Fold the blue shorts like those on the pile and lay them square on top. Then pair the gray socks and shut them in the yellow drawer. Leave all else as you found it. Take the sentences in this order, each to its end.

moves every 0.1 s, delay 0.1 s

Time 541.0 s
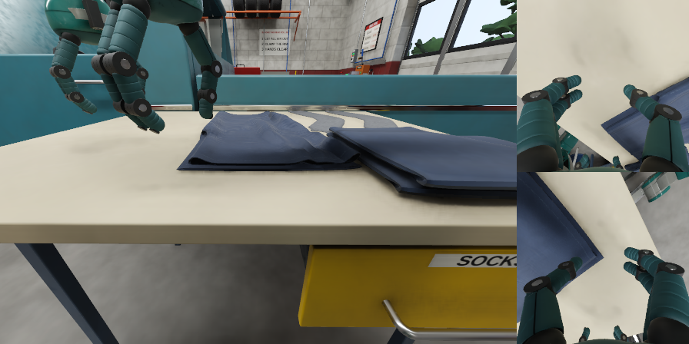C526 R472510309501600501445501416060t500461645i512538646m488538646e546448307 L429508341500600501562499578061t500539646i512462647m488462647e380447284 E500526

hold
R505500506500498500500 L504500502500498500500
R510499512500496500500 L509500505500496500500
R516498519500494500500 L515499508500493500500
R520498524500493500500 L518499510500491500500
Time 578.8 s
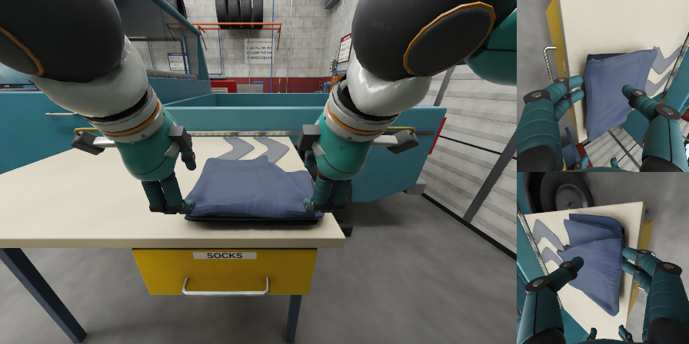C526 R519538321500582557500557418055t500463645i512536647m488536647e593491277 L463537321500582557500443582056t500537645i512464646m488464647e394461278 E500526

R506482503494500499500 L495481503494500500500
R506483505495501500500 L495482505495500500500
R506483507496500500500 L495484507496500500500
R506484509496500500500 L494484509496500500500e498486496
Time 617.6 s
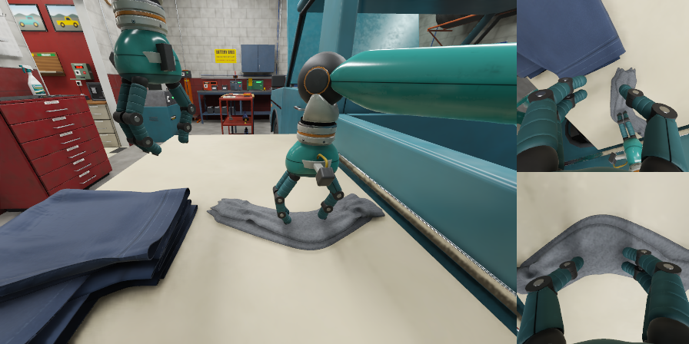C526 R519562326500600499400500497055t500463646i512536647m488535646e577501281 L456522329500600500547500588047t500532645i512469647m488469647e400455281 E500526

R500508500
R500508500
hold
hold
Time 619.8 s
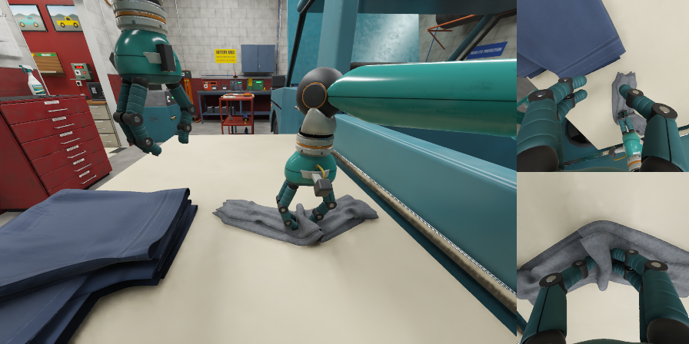C526 R518565326500600500400500497019t500482645i512518646m488518646e577503280 L456523329500600500547500588047t500532645i512469647m488469647e400455281 E500526

Rt500505500i500496500m500496500
Rt500505500i500496500m500496500
R501502499500500500500t500505500i500496500m500496500
Rt500505500i500496500m500496500
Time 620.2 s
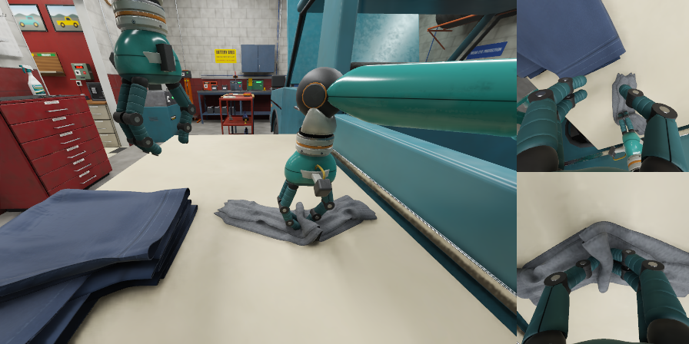C526 R518565326500600500400500496010t500488646i512515646m488515646e577503280 L456522329500600500547500588047t500532645i512469647m488469647e400455281 E500526

Rt500505500i500496500m500496500
Rt500506500i500495500m500495500
Rt500502499i500495500m500495500
Rt500501499i500494500m500494500
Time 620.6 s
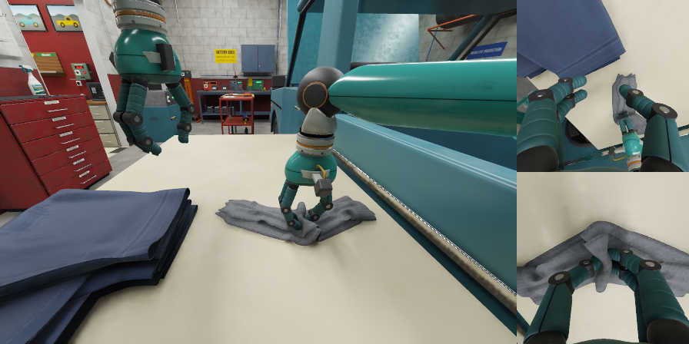C526 R518565326500600500400500496004t500490646i512512647m488512647e577503280 L456522329500600500547500588047t500532645i512469647m488469647e400455281 E500526

Ri500493499m500493499
Ri500493499m500493499
Ri500498499m500493499
Ri500497499m500497499
Rt500515493i500489495m500489495
Rt500526486i500480490m500481490
R501500500t500533480i500474486m500475486
R501496500t500532480
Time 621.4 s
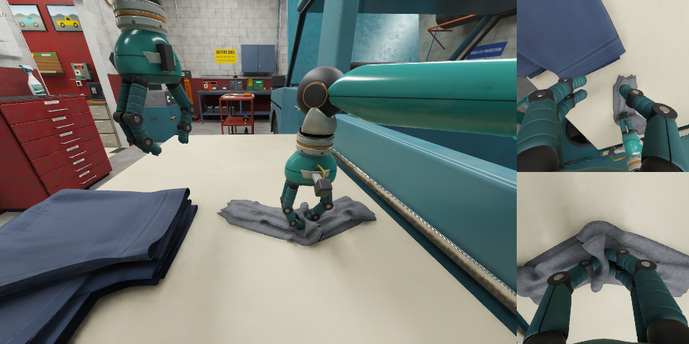C526 R518565326500600500400500496001t500490646i512508646m488508647e577503280 L456522329500600500547500588047t500532645i512469647m488469647e400455281 E500526

R501492500
R501489500 L499500500
R501488500
R500487500
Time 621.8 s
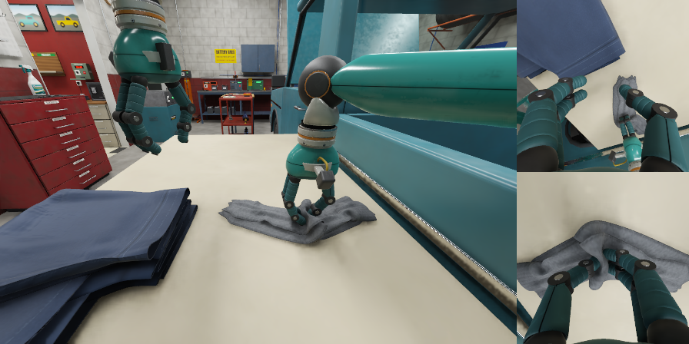C526 R519561326500600500400500497001t500490646i512507646m488507647e578501281 L455522329500600500547500588047t500532645i512469647m488469647e400455281 E500526

R500485500500500499500
R500483500
R500480501
R500478501
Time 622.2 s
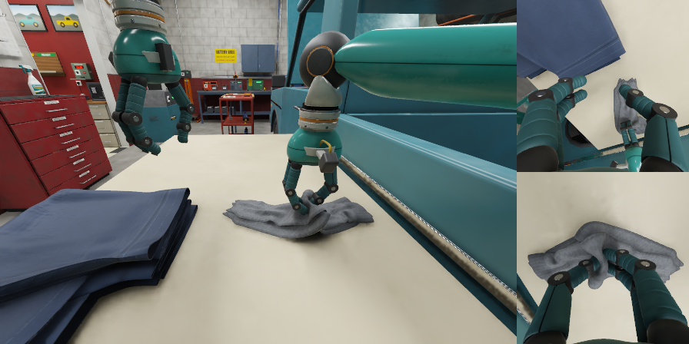C526 R519554326501600500400501497000t500490646i512507646m488507647e578498281 L455522329500600500547500588047t500532645i512469647m488469647e400455280 E500526

R500477501
R500475501e502484504
R500473502
R501473501
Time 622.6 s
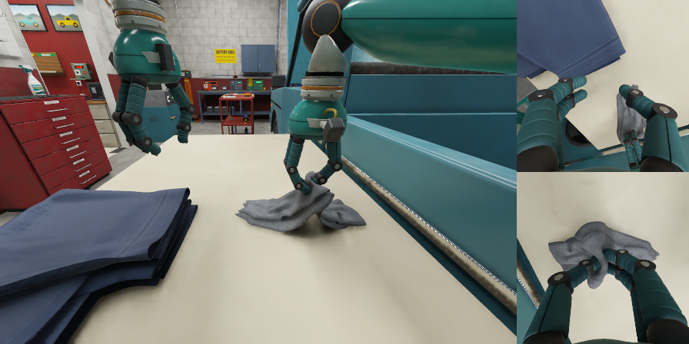C526 R519542326501600500400501497000t500490646i512507646m488507647e579491284 L455522329500600500547500588047t500532645i512469647m488469647e400455281 E500526

R501473501
R500473501
R500474501
R500474501e501481502
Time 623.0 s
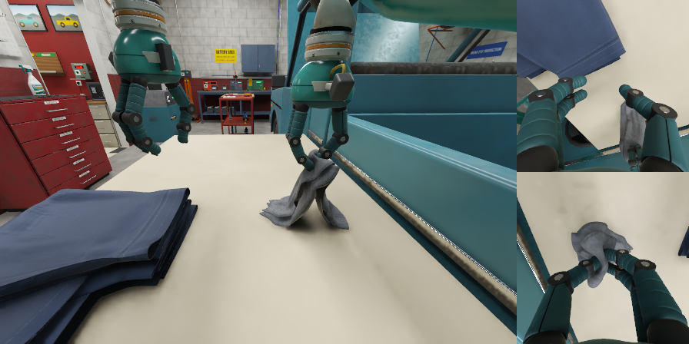C526 R519531327500600500400501497000t500490646i512507646m488507647e579486285 L455522329500600500547500588047t500532645i512469647m488469647e400455281 E500526

R501476500501500500500e504476501
R502476500502500500500e506478500
R503477499503500500500e507480499
R503477498503500500500e508478499
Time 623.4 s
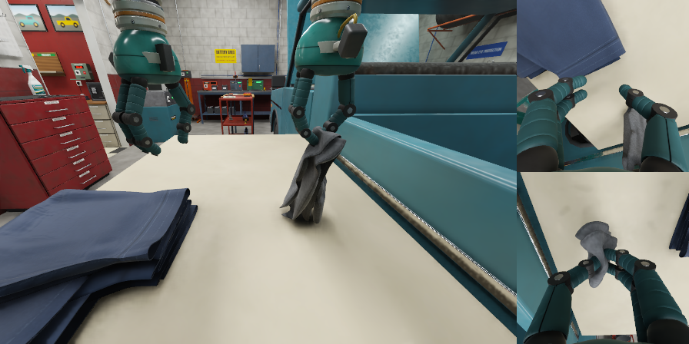C526 R520519327500600503400501497000t500490646i512507646m488507647e581475285 L455523329500600499547501588047t500532645i512469647m488469647e400455281 E500526

R503476498503500500500e507480498
R504477497503500500500
R504476497503500500500
R505477497503500500500e507482496
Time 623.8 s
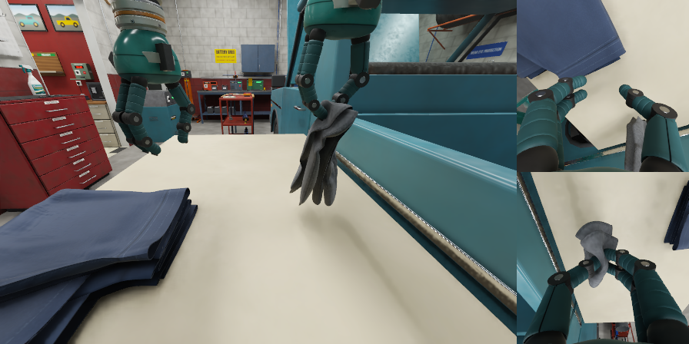C526 R521508326500600508400501497000t500490646i512507646m488507647e583468284 L455522329500600500547500588047t500532645i512469647m488469647e400455280 E500526

R506477496502500500500e509477494
R506476495503500500500e508480494
R505477495503500500500e507486495
R505479496502500500500
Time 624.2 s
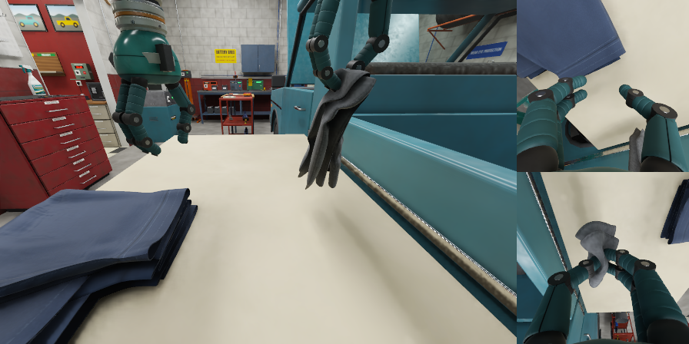C526 R524498324500599513400501497000t500490646i512507646m488507647e587460282 L455523329500600500547500588047t500532645i512469647m488469647e400455280 E500526

R504487498
hold
R500500500500500500500
hold
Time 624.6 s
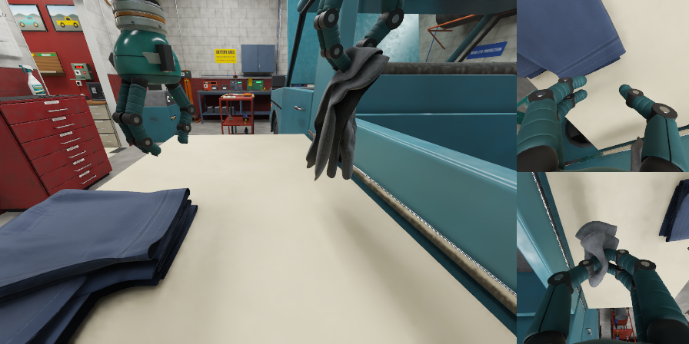C526 R525495324500599513400501497000t500490646i512507646m488507647e587458281 L455523329500600500547500588047t500532645i512469647m488469647e400455280 E500526

hold
hold
hold
hold
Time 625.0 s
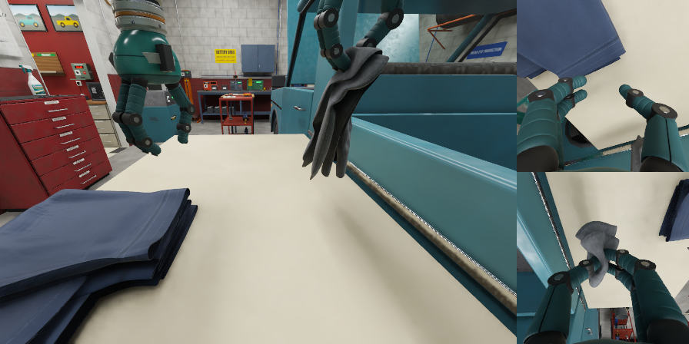C526 R525495324500599514400501497000t500490646i512507646m488507647e587458281 L455523329500600500547500588047t500532645i512469647m488469647e400455280 E500526

hold
hold
hold
B498503499
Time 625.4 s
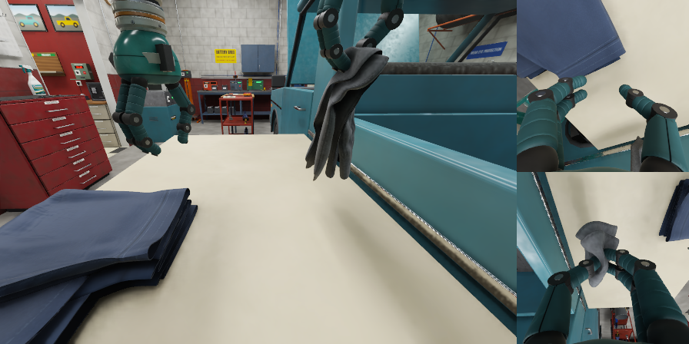C526 R525495324500599514400501497000t500490646i512507646m488507647e587458281 L455523329500600500547500588047t500532645i512469647m488469647e400455280 E500526

B495507497
R499499499501500500500 B492512494
B489518492
B486523490
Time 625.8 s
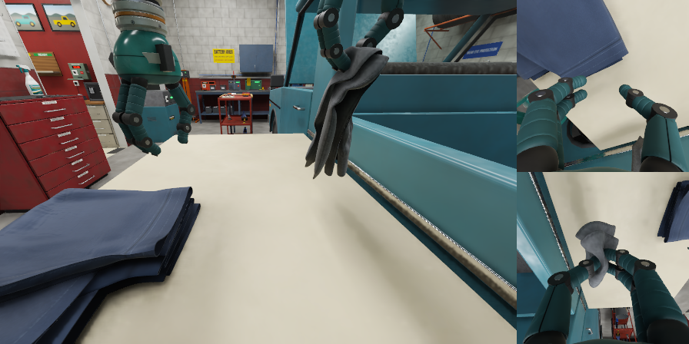C526 R525495324500599514400500497000t500490645i512507646m488507647e587458281 L455523329500600500547501588047t500532645i512469647m488469647e400455280 E500526

B484526488
B482529486
B480532485
B479535484
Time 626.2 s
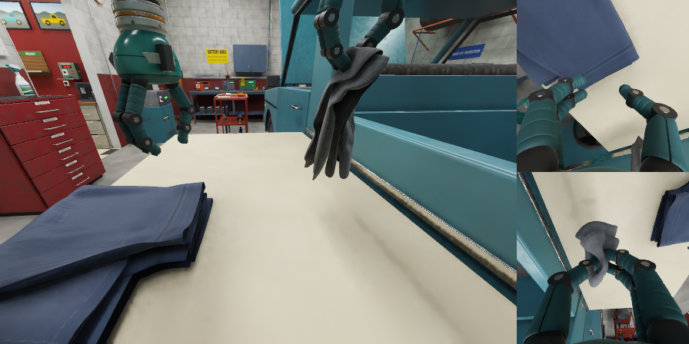C526 R525495324500599514400500497000t500490646i512508647m488507647e588458281 L455523329500600499547501588047t500532645i512469647m488469647e400455280 E500526

B478536484
R498500500 B478536484
B478536483
B478535483
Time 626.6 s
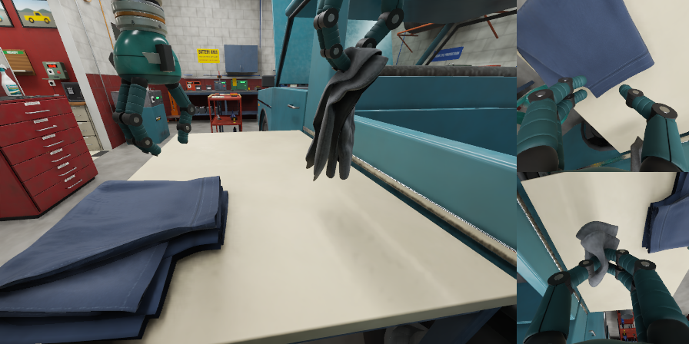C526 R525495324500599514400500497000t500490645i512508647m488507647e588458281 L455523329500600500547500588047t500532645i512469647m488469647e400455281 E500526

B479533485
B481530487
B484527488
B486523489
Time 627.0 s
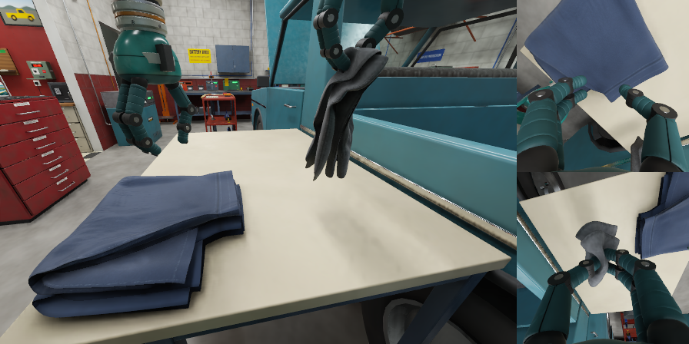C526 R525495324500599514400500497000t500491645i512508647m488507647e588458282 L455523329500600500547500588047t500532645i512469647m488469647e400455281 E500526

B489519491
B492514494
B495508496
hold
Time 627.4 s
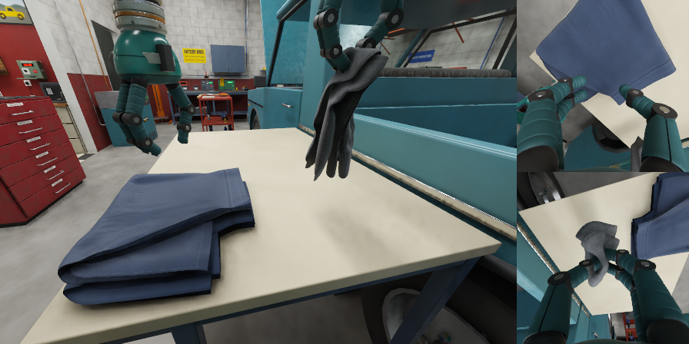C526 R525495324500599514400501497000t500491645i512508647m488507647e588458282 L455523329500600500547500588047t500532645i512469647m488469647e401455281 E500526

B499501500
B499502500
B499503499
B500505499
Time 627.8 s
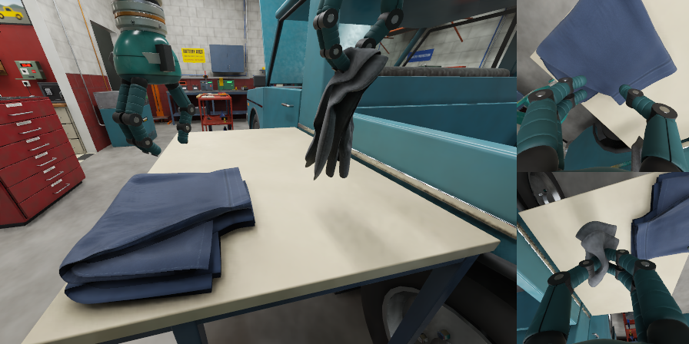C526 R525495324500599514400500497000t500491645i512508647m488507647e588458281 L455523329500600500547500588047t500532645i512469647m488469647e400455280 E500526

B499507498
B499508498
B499508498
B499509498
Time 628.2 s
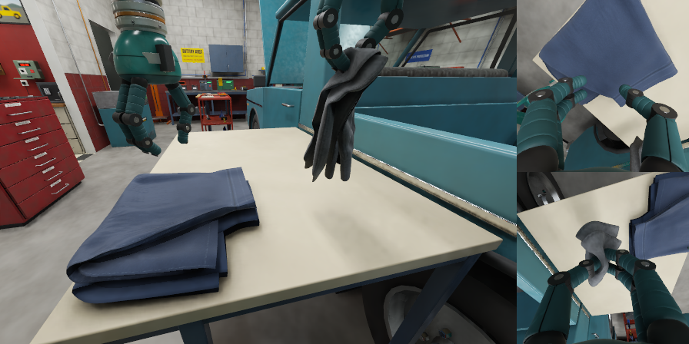C526 R525495324500599514400500497000t500491645i512508647m488507647e588458281 L455523329500600500547500588047t500532645i512469647m488469647e400455280 E500526

B498509498
B498510498
B499510497
L500500500 B499510497
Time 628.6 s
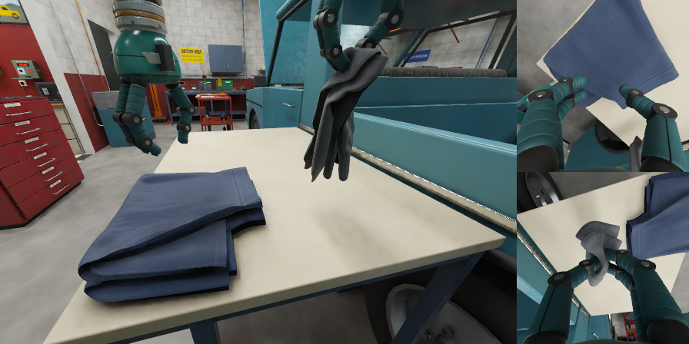C526 R525495324500599514400500497000t500491645i512508647m488507647e588458282 L455523329500600500547500588047t500532645i512469647m488469647e400455280 E500526

B499510498
B499510498
B499509498
B498508498
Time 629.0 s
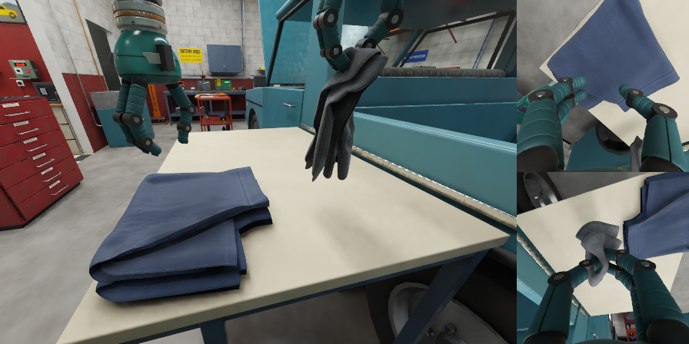C526 R525495324500599514400500497000t500491645i512508647m488507647e588458281 L455523329500600500547500588047t500532645i512469647m488469647e400455280 E500526

B498507498
B499506498
B500505499
B500504499
